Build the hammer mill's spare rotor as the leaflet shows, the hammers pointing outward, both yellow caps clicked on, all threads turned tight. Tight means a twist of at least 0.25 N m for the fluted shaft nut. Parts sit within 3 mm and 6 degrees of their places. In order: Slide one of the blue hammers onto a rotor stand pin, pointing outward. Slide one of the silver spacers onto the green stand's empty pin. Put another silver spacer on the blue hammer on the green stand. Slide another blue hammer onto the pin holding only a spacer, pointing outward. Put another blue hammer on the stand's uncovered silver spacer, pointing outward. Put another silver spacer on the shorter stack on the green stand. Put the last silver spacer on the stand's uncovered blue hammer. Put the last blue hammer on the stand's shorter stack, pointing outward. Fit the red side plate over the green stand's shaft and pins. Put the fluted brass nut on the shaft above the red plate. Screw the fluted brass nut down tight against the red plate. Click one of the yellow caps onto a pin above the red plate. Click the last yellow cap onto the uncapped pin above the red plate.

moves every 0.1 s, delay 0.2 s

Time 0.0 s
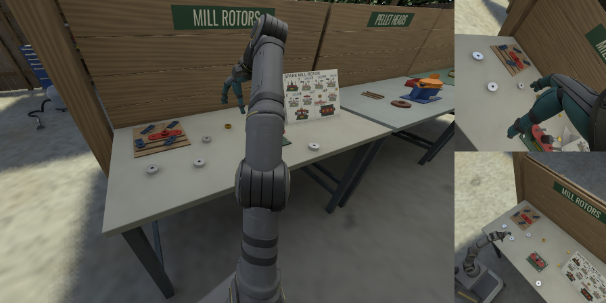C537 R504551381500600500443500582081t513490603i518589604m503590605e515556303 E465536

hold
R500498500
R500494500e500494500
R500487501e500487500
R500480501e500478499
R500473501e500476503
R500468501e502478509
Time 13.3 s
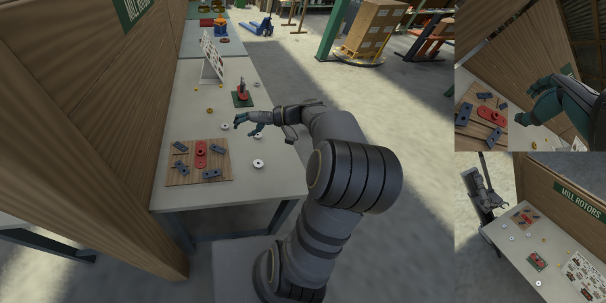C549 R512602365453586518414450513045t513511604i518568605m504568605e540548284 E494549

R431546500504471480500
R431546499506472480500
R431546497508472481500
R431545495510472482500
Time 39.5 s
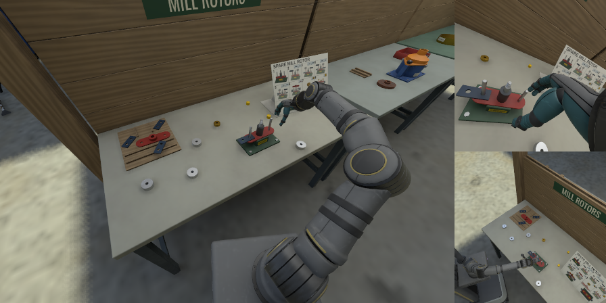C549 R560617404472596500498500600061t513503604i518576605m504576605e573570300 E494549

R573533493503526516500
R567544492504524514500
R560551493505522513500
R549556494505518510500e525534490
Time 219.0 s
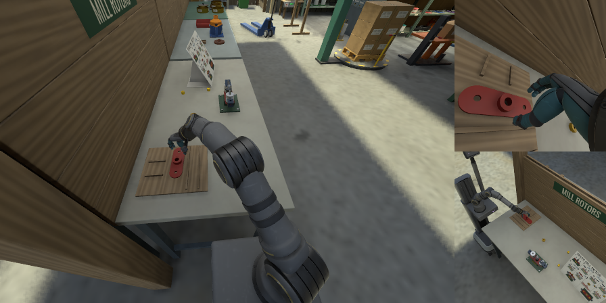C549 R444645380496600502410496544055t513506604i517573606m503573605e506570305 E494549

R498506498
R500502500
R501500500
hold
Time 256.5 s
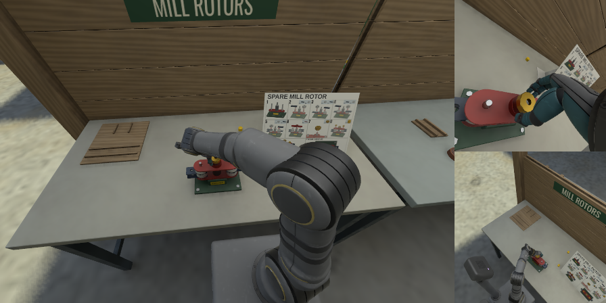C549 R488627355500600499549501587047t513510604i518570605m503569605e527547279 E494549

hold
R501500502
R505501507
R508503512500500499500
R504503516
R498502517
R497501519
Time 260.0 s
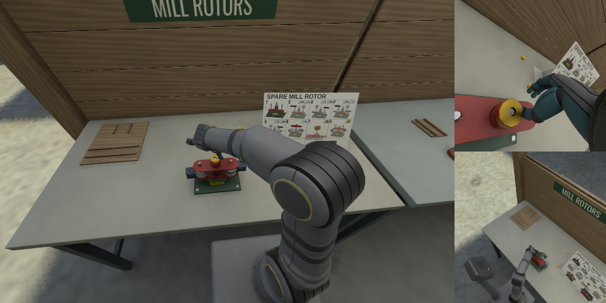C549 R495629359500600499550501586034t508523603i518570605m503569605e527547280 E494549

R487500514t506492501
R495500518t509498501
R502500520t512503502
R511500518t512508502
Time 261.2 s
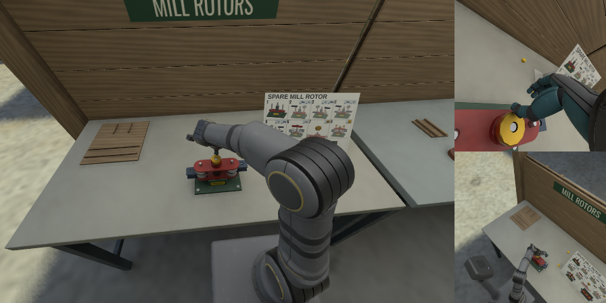C549 R496629364500600499551501586034t526523602i518570605m503569605e527548282 E494549

R479503491t493479502
R478502501t498480501
R481501509t503486501
R488500516t507492501
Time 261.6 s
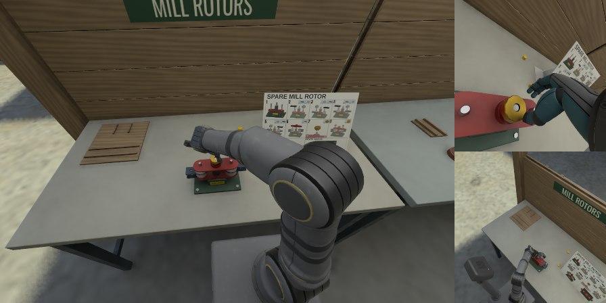C549 R494629358500600499550501587042t502516603i518570605m503569605e527547280 E494549

R495500519t510498502
R504500520t513503502
R512501518t512509502
R519501512t507513501
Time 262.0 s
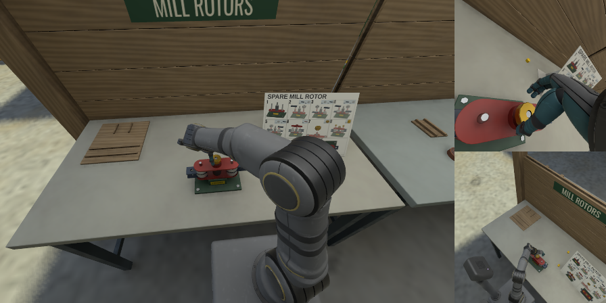C549 R489629362501600499550501587061t504496603i518570605m503569605e525549285 E494549

R523501504t500516500
R522500495t497517500
R519501487t491515500
R512502481
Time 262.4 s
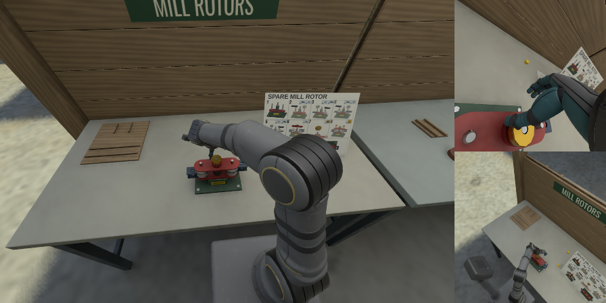C549 R493629366500600499550501586057t527500603i518570605m503569605e526549285 E494549

R503503478t485498502
R492503480t485489503
R484503484t484482503
R478504492t487476502
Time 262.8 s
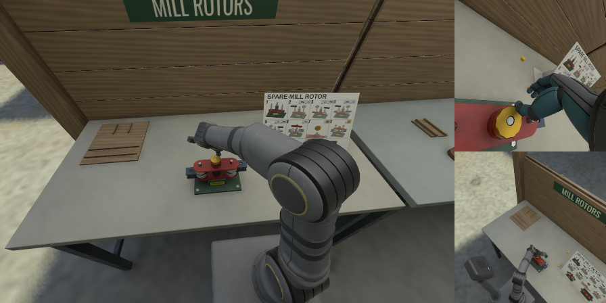C549 R497629362500600499551501586029t523528601i518570605m503569605e527548281 E494549

R476503500t495473501
R479503508t499473501
R483502513t507474501
R490502516t514476502
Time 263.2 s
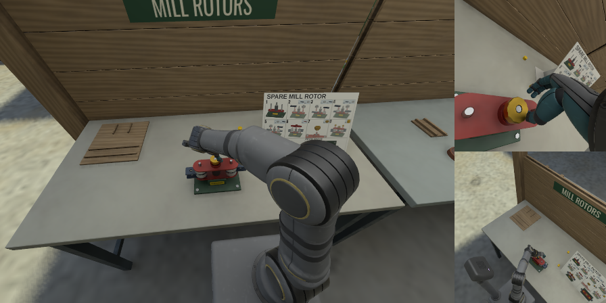C549 R492629359501600499550501587035t496522601i518570605m503569605e526548281 E494549

R498501518t522485503
R509501516t524498505
R514501513t528503506
R517501507t530511506
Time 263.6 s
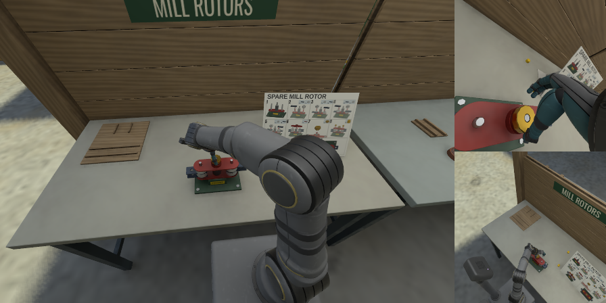C549 R490630363501600499549501587065t490493598i518570605m503569605e525549286 E494549

R517502502t530519505
R514503496t528526504
R509503492t523528502
R501503491t517528501
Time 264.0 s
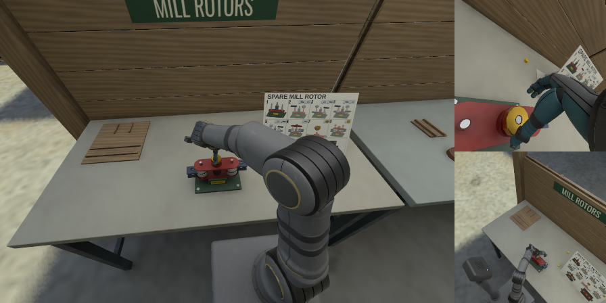C548 R494629364500600499548501588074t508483600i518570605m503569605e527548285 E494549

R494503493t512527499
R487502497t510524498
R483502500t508521497
R483501499t507519497
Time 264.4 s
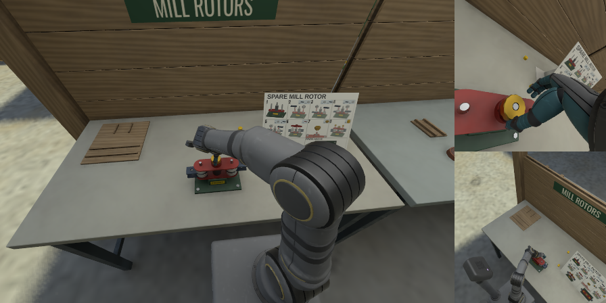C549 R495629359500600499548501588060t520497604i518570605m503569605e528547281 E494549

R486500497t506517498
R492499494t500514499
R496499494t497508500
Rt495504501
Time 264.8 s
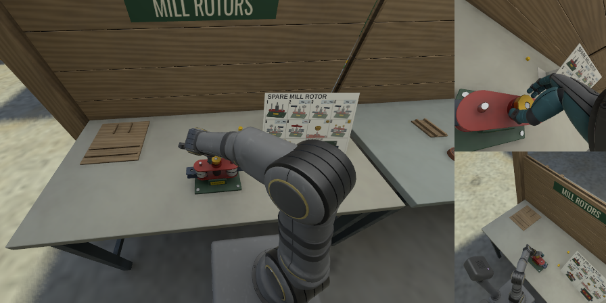C549 R490630357500600499549501587045t527512602i518570605m503569605e527548281 E494549

Rt494500501
R501500500t493497502
Rt492495501
Rt493494501
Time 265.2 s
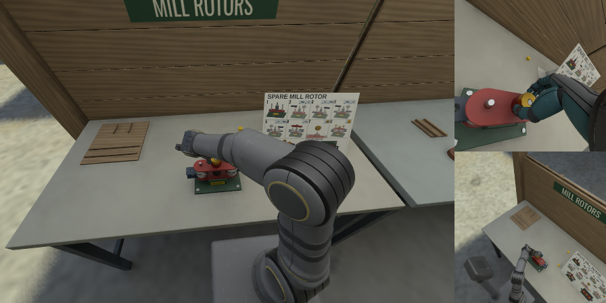C549 R488630355500600499550500587038t523519603i518570605m503569605e526548281 E494549

Rt493494500
Rt496495500
R503500502t498496500
R508499505501500500500
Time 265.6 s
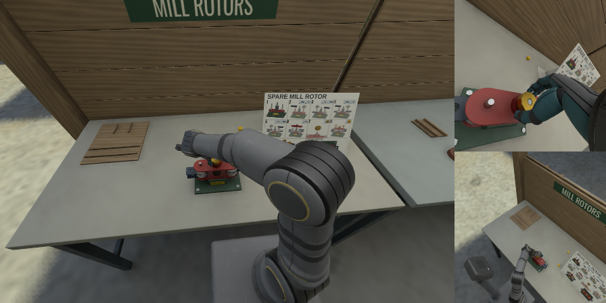C549 R488630355500600499550500587044t515513604i518570605m503569605e526548281 E494549

R508499509
R502499512
R497500514
R497500517t500503500
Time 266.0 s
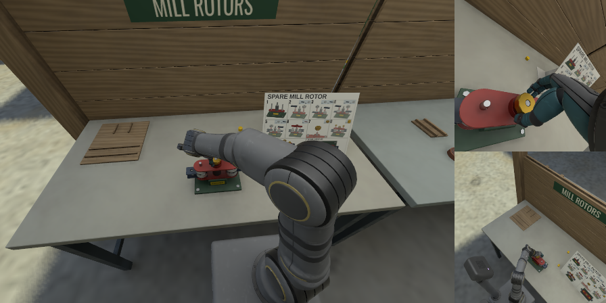C549 R490630356501600500550500587049t513508604i518570605m503569605e526548280 E494549

R502500518t501506500
R508500517t501509501
R510500520t502513501
R509500524t500516500
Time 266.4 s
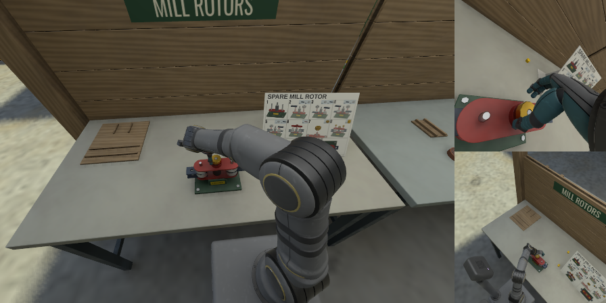C549 R489630361501600500550500587057t511500604i518570605m503569605e525549284 E494549

R501500515t497520500
R487500493t494520499
R482499473t494511499
R491499466t495504499
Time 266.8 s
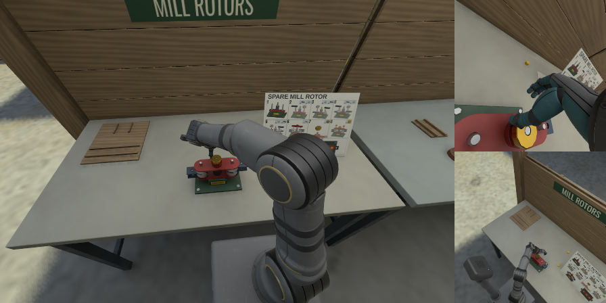C549 R491630367501600500550500586050t518508605i518570605m503569605e525550287 E494549

R506499472t495499500
R510499482t495497500
R509499491t495496500
Rt496496500
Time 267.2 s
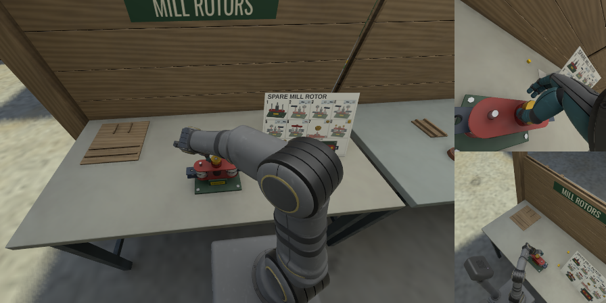C549 R487630358501600500550499587040t515517604i518570605m503569605e525548283 E494549

Rt498496501
Rt502496501
Rt503497501
Rt503498500
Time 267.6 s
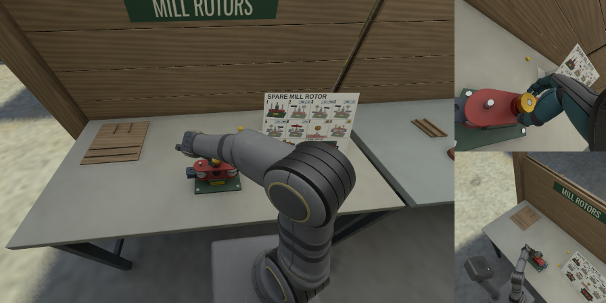C549 R488630355500600500550500587045t509512604i518570605m503569605e526548280 E494549

R500501500500497500500t502497500i500501500m500502500
R500504500500492500500
R500506500499485498500
R500505501498477496500
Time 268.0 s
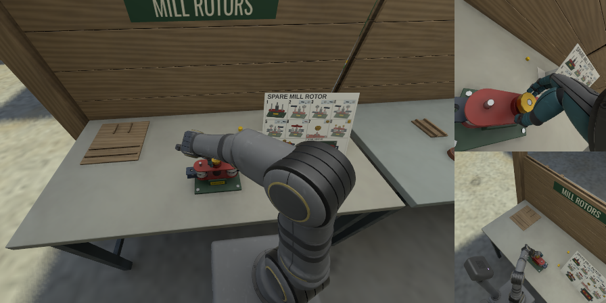C549 R488630355501600500549500587048t512509605i518570605m503570605e526548280 E494549

R500504501497471492500
R499501500497468488500
R499500499498469485500
R498498499499470482500
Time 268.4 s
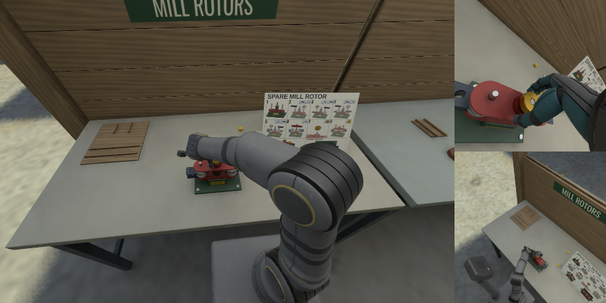C549 R488631355505600499528500596051t513507605i518571605m503571605e527547279 E494549

R498498499501472479500
R498498499502473477500
R498499499504475476500
R499499499506476475500
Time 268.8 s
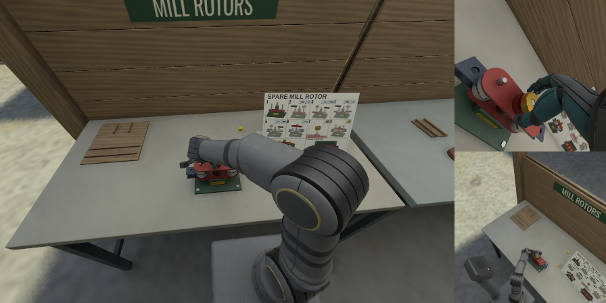C549 R488631355525597503492499600051t513507605i518571605m503571605e528547278 E494549

R499499498508479477500
R499498498508483480500
R500499499506488486500
R501499500503493491500
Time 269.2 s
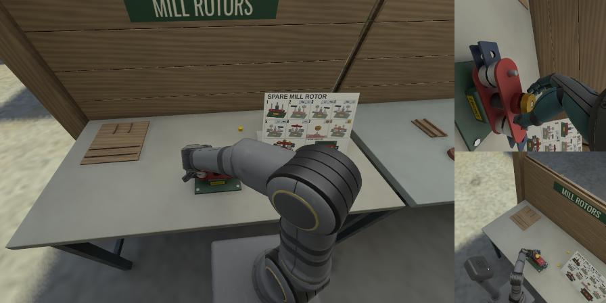C549 R488630355549585519464500593051t513507605i518571605m503571605e526547278 E494549

hold
hold
hold
hold
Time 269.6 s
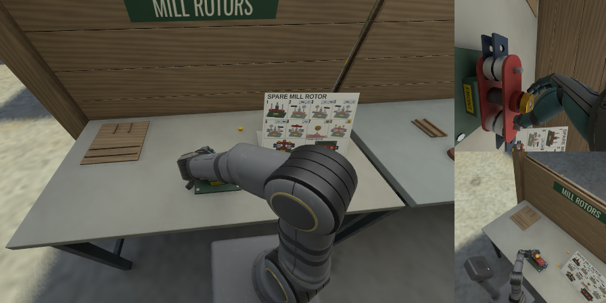C549 R488630355557577530453500588051t513507605i518571605m503571605e526547278 E494549

Rt500504500i500495500m500495500
hold
Rt500504500i500495500m500495500
Rt500504500i500495500m500495500
Rt500504500i500495500m500495500
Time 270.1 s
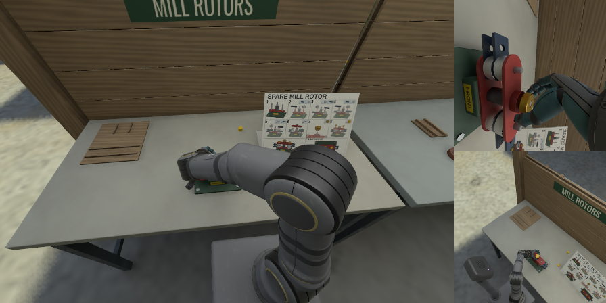C549 R488630355557577530453501588044t513510605i518567605m503567606e526547278 E494549

Rt500504500i500495500m500494500
Rt500504500i500500499m500494500
R501500500t500505500i500501500m500500499
Rt500507499i500494499m500497499
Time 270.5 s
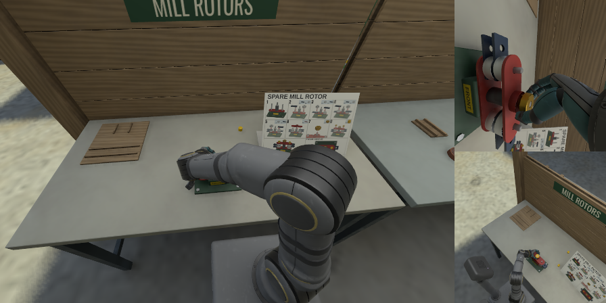C549 R488630355557577530453500588036t513514605i518564605m503562606e526547278 E494549

Rt501519495i499485497m500492497
Rt503530490i499477494m500487496
Rt503533488i499476493m500486496
R500499500501502500500t503533487i499475492m501486495
R500499500501506500500
R500499501501508500500t503530489i500478493m501487496
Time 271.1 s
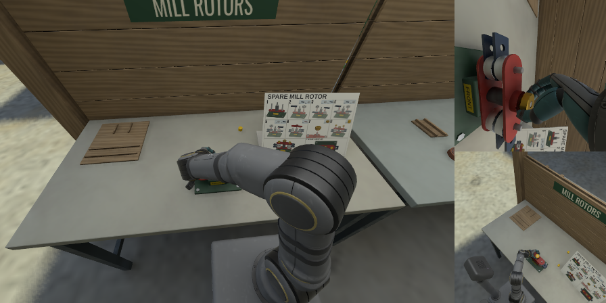C549 R488630355557577529454501589032t513517604i517562605m503561605e526547278 E494549

Rt504533488i500476493m501486496
hold
Rt504534487
hold
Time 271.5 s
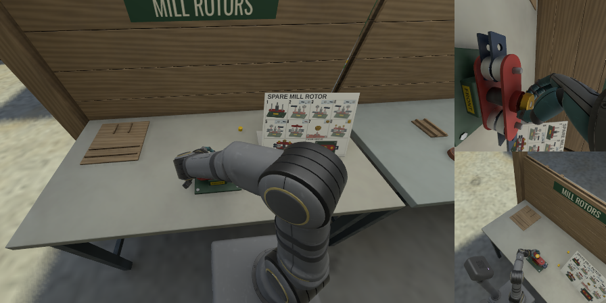C549 R488630355559576526460500592032t512517604i518561605m503561605e524548280 E494549

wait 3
R501498500
hold
hold
R501498500500506500500
R500498501500511500500
R500498501500516500500
R500498501500517501500t505534487
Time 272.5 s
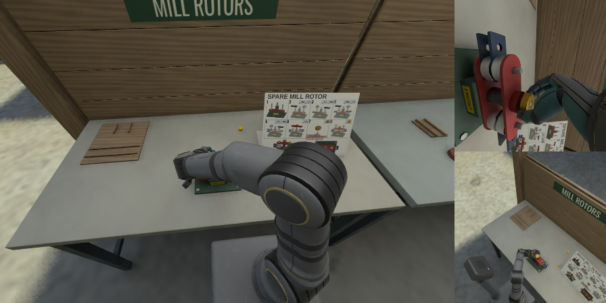C549 R488630355559576525461500592032t512517604i518562605m504561606e524548280 E494549

R500498501500517500500
R500498501500517500500
R500498501500517500500
R501498501500517500500
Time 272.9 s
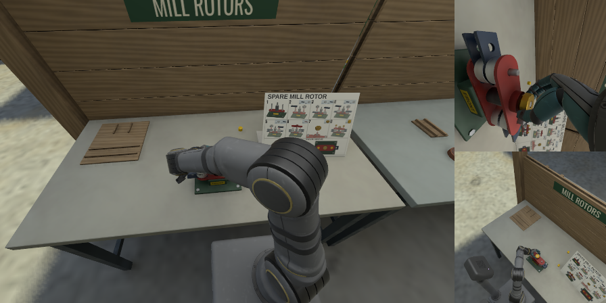C549 R488630355563577513479500598032t512517604i518562605m504561606e520550284 E494549

R501498501501517500500
R501498501501517500500
R500498501501517500500
R500498501500517500500
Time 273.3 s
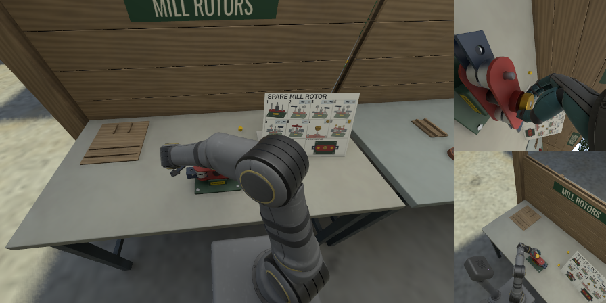C549 R488630355564577500499500600032t513517604i518562605m504561606e517553289 E494549

R501499501500517500500e492512516
R501499501500517500500
R501498501500517500500
R500498501500516500500
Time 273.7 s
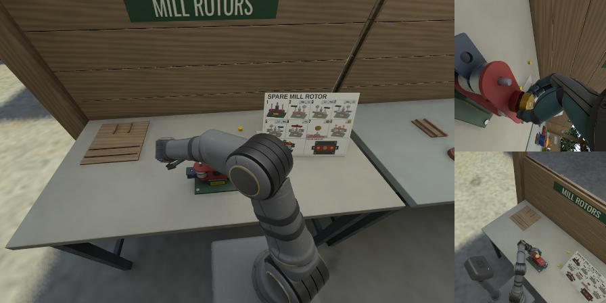C549 R488630355563577488519500598032t512517604i517562605m504561606e513557293 E494549

R500497501500513500500t508534487i499477492m500487495
R500497501500510500500
R501497500500508500500
R501499499500498500500
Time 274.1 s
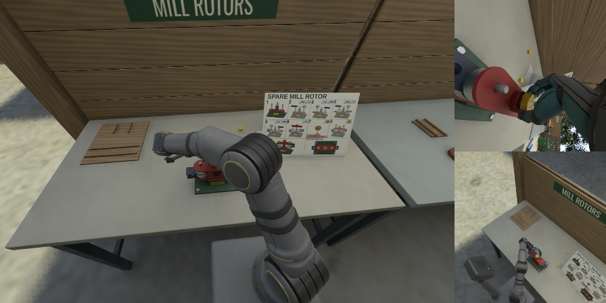C549 R488630355560577477536500593031t510517604i518561605m504560606e511560298 E494549

hold
Rt511534487
hold
hold
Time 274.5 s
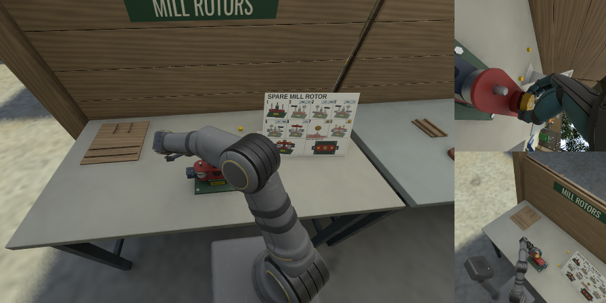C549 R489630355560577476537500593031t510517604i518560605m503560605e511561298 E494549

R500498500500506500500
R499497500500510500500
R499497499500510500500
hold
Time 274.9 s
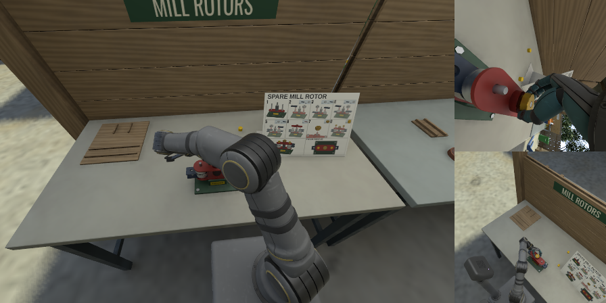C549 R489630355559577475538500592031t510517604i518560605m503560605e510561298 E494549

Rt512535486
hold
hold
R501499499500500500500
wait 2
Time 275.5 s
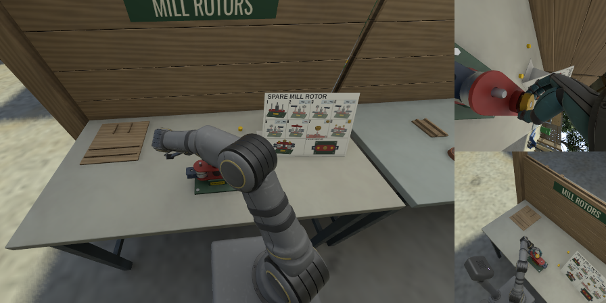C549 R488630355558577472544500590031t510517604i519560605m504560605e509562299 E494549

Rt513535486
R501499500500500500500
hold
hold
hold
